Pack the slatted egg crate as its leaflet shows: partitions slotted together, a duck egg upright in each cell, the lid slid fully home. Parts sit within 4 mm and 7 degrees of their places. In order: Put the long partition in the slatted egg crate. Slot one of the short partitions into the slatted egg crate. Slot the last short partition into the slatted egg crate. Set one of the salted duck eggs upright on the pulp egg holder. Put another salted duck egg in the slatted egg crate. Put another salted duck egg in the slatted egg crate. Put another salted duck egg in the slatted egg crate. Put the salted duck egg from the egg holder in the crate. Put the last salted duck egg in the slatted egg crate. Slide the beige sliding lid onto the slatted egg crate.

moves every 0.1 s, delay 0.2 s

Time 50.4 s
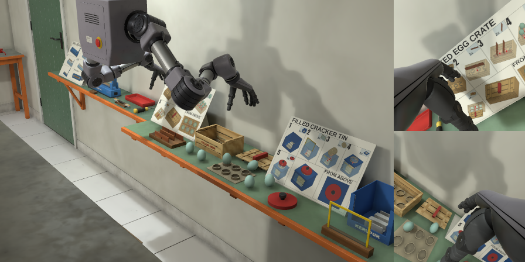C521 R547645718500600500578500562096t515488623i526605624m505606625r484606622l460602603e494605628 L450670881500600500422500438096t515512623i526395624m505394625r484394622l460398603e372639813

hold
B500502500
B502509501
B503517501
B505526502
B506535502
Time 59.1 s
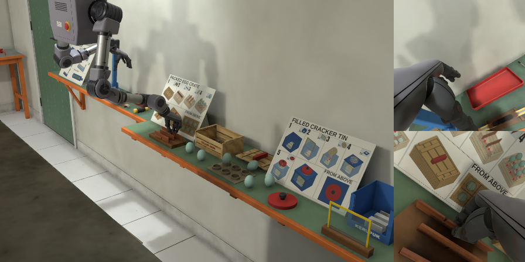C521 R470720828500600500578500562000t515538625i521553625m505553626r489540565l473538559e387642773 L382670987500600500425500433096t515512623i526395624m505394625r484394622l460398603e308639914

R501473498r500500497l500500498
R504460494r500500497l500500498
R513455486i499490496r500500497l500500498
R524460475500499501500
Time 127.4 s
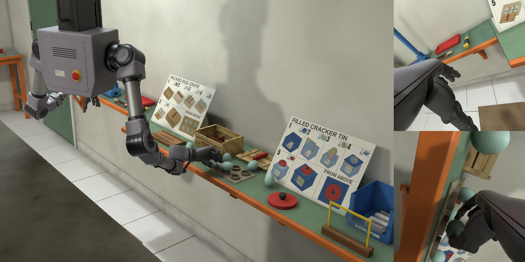C521 R533720726585529457547493588020t515522624i522568626m505545563r488543556l472540551e447666664 L351702877500600500454500411096t515512623i526395624m505394625r484394622l460398603e308671784

Rt501512497i499490497
hold
Rt500509498i499493498
Rt501503500i500497500
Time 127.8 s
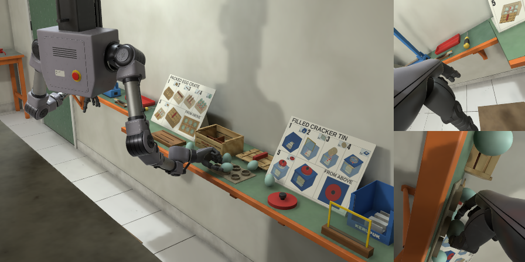C521 R533721726585530457547493588019t515522624i522569625m505545563r488543556l472540551e447667664 L351702877500600500454500411096t515512623i526395624m505394625r484394622l460398603e308671784

Rt501499500i500499500
Rt501499500i500499500
Rt500499500i500500499
Rt500499500i500501500
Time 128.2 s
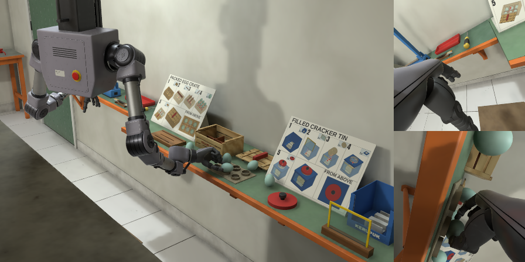C521 R533721726585530457547493588021t515521624i523570626m505545563r488543556l472540551e447667664 L351702877500600500454500411096t515512623i526395624m505394625r484394622l460398603e308671784

Rt500497500i500503500
Rt500494500i501507500m500499503r500499503l500499502
Rt500495500m500499507r500499505l500499504
Rt500498500m500498507r500499505l501498505
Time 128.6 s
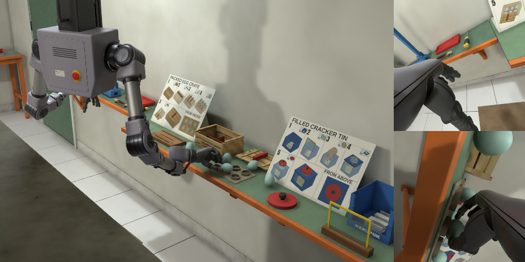C521 R533721726585530457547493588025t515518624i523572626m505545563r488543556l472540551e447667664 L351702877500600500454500411096t515512623i526395624m505394625r484394622l460398603e308671784

R499499500i500501500m500500506r500499505l500499505
R493492503m500500504r500499505l500499504
R486483507500501500500m500500503r500499504l500500503
R486468509501502500500m500500502
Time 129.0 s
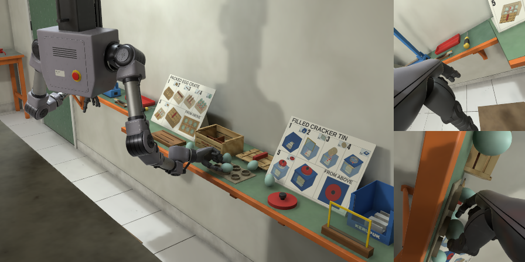C521 R532720726585530457547493588030t515515624i523577625m505543571r489541563l473538557e447667664 L351702877500600500454500411096t515512623i526395624m505394625r484394622l460398603e308671784

R490457509503504501500
R499467513510511504500
R505482518517520507500
R508491522520523508500
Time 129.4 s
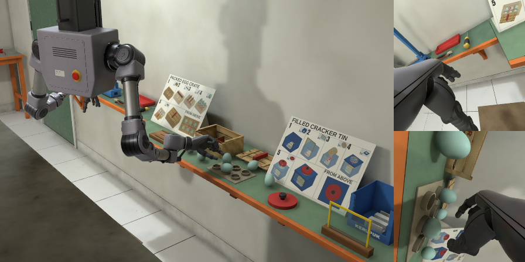C521 R527706730582533454552490585030t515515624i523577625m505543574r489540566l473538559e442666662 L351702877500600500454500411096t515512623i526395624m505394625r484394622l460398603e307671784

R510495521521524508500
R511496519521525509500
R510496518521524509500
R509497519521524508500
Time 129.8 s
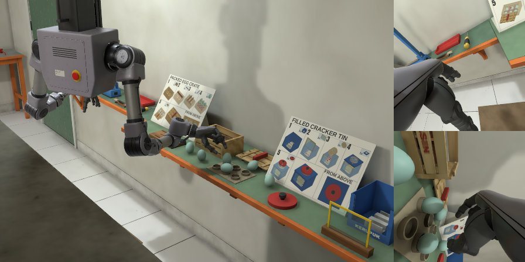C521 R530703738558558443579476556030t515515624i523577625m505543574r489540566l473538559e443674678 L351702877500600500454500411096t515512623i526395624m505394625r484394622l460398603e308671784

R510497518520524508500
R510497517520524509500
R510497515519522508500
R508498512515518506500
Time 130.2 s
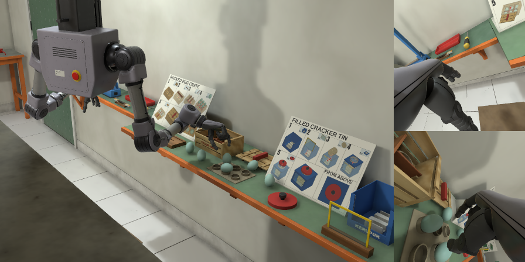C521 R533703746529582450596476516030t515515624i523577625m505543574r489540566l473538559e451677696 L351702877500600500454500411096t515512623i526395624m505394625r484394622l460398603e308671784

R505498509511513505500
hold
R501499501501502501500
hold
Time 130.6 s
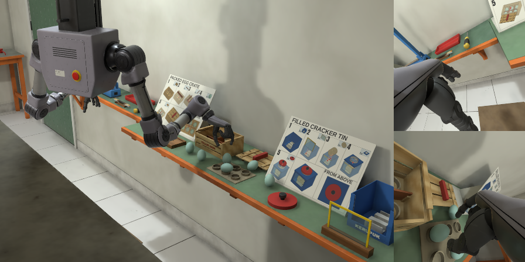C521 R535703751511593464598484489030t515515624i523577625m505543574r489540566l473538559e460676705 L351702878500600500454500411096t515512623i526395624m505394625r484394622l460398603e308671784

R500500500
R500503499
R502515495500499499500
R504527491
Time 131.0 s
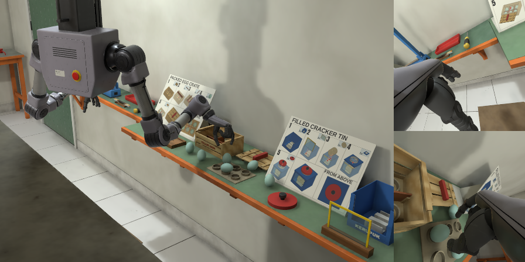C521 R535702751510593464598485488030t515515624i523577625m505543574r489540566l473538559e460675705 L351702877500600500454500411096t515512623i526395624m505394625r484394622l460398603e308671784

R505530489
R505527491
R503516495
hold
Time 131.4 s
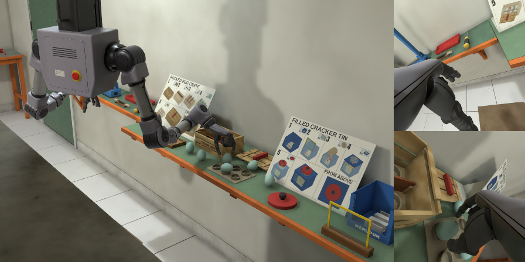C521 R537712748511593464598484489030t515515624i523577625m505543574r489540566l473538559e459676702 L351702877500600500454500411096t515512623i526395624m505394625r484394622l460398603e308671784

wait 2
Rt500503500i500497500
Rt500505500i500496500
Ri500496500
Rt500504500i500496500
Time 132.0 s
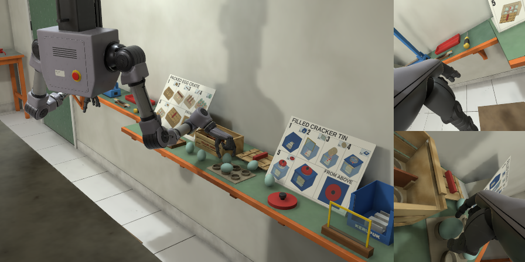C521 R538716747511593464598484489028t515517624i523576625m505543574r489540566l473538559e459676701 L351702877500600500454500411096t515512623i526395624m505394625r484394622l460398603e308671784

Rt500504500i500496500
Ri500496500
Rt500504500i500501500
R500501500t500499500i500499500
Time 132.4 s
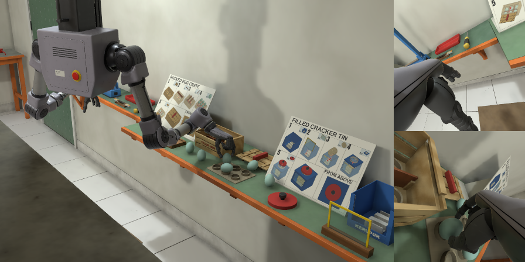C521 R538716747511593464598484489021t515522624i523572626m505543574r489540566l473538559e459676701 L351702877500600500454500411096t515512623i526395624m505394625r484394622l460398603e308671784

Rt500504499i500495499
Rt500507499i499489498m500500497r500500497l500500498
R500500500t501511498i499488497
Rm500500497r500500497l500500497
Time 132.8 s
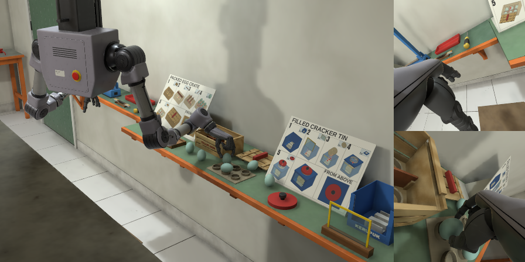C521 R538716747511593464598484489020t515522624i523571626m505543574r489540566l473538559e459676701 L351702877500600500454500411096t515512623i526395624m505394625r484394622l460398603e308671784

R500493500t502512498i499489498m500500497r500500497
R500482500501500500500m500500497l500500498
R500468504m500500497r500500497l500500498
R500456510500501500500i499489497m500500497r500501497l500500498
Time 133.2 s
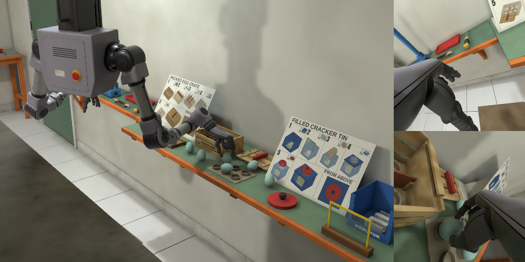C521 R538714747511593464598484489018t515523624i522570626m505544569r489540561l473538556e459676701 L351702877500600500454500411096t515512623i526395624m505394625r484394622l460398603e308671784

R499454523500503500500
R499462537500505500500m500500497r500501497l500501498
R496473546500505501500
R493483551500505501500
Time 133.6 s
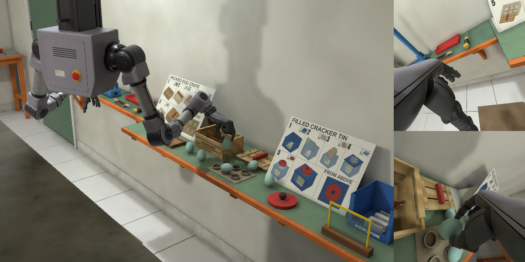C521 R537696754510593465598484486018t515523624i522569626m505544566r488541558l473538554e463675706 L351702877500600500454500411096t515512623i526395624m505394625r484394622l460398603e308671784

R493493544m500501498r500501499l500501498
R494501533500502500500
R496505520
R498503508
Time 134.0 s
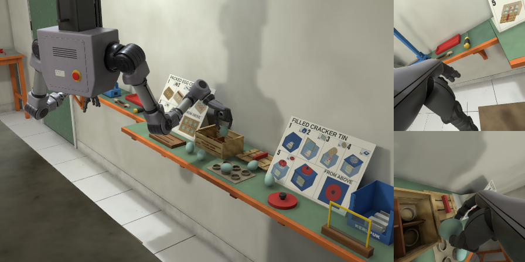C521 R535690772507593464597485480018t515523624i522569626m505544564r488542556l473539552e461672731 L351702878500600500454500411096t515512623i526395624m505394625r484394622l460398603e308671784

R500500501
hold
hold
R500514501
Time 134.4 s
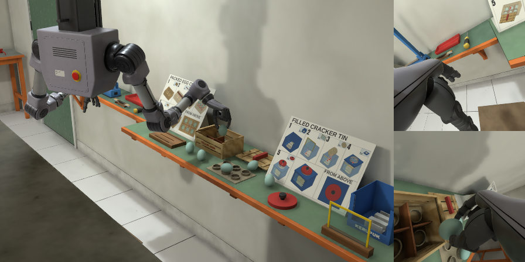C521 R534691777507593464597485479018t515523624i522569626m505545563r488542556l472539551e460671736 L351702877500600500454500411096t515512623i526395624m505394625r484394622l460398603e308671784

R501529502
R500535501
R500536501
R500532500
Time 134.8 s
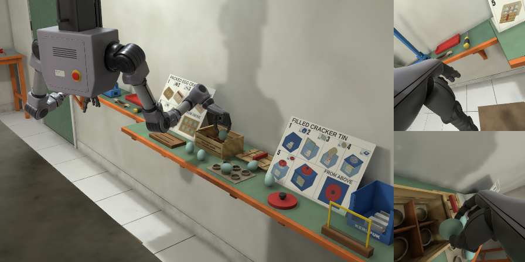C521 R534700778507593464597485479018t515523624i522569626m505545563r488542556l472539551e459671736 L351702877500600500454500411096t515512623i526395624m505394625r484394622l460398603e308671784

R500528500
R500519500
R500512500
R500506500
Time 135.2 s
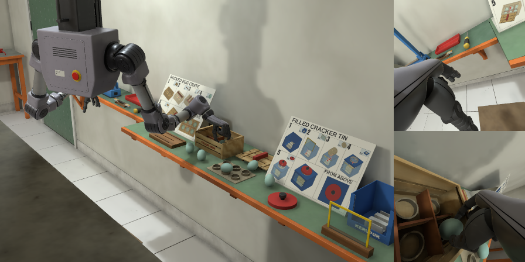C521 R534713778507593464597485479018t515523624i522569626m505545563r488542556l472539551e458672735 L351702877500600500454500411096t515512623i526395624m505394625r484394622l460398603e308671784

hold
hold
hold
Rt501506499i499495499
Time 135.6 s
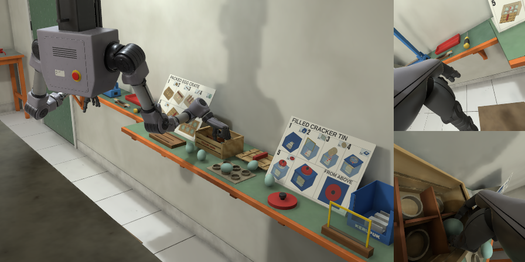C521 R534715778507593464597485479018t515523625i522569625m505545563r488542556l472539551e457672735 L351702877500600500454500411096t515512623i526395624m505394625r484394622l460398603e308671784

Rt500501500i500499500
Rt500499500i500501500
hold
Rt500499500i500501500
Ri500501500
Rt500498500i500503500
Ri500502500
Ri500501500
Rm500499504r500499504l500499503
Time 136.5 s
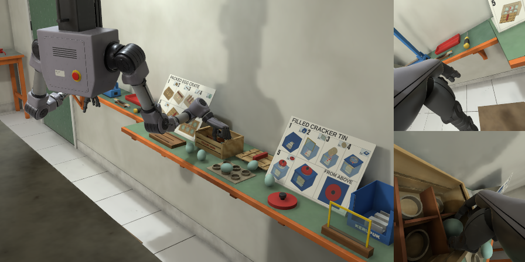C521 R534715778507593464597485479023t514521625i523572626m505545563r488542556l472539551e457672735 L351702877500600500454500411096t515512623i526395624m505394625r484394622l460398603e308671784

R500493500t501500500m500498507r500499505l500499504
R500479501m500498507r500499505l500499505
R502466500m500500506r500499505l500499505
R504457496m500501505r500499505l500499504
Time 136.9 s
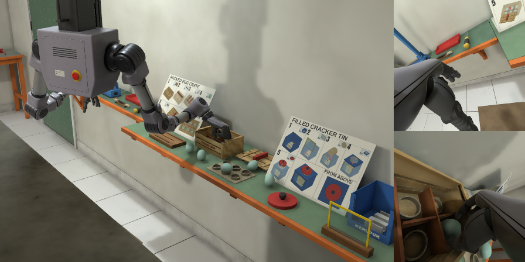C521 R534714778507593464597485479024t514519625i523573626m505543566r488541559l473539553e457672735 L351702877500600500454500411096t515512623i526395624m505394625r484394622l460398603e308671784

R511465483499503500500
R523484464499506500500
R531499450499508500500r500500501l500500501
R533503445499509500500
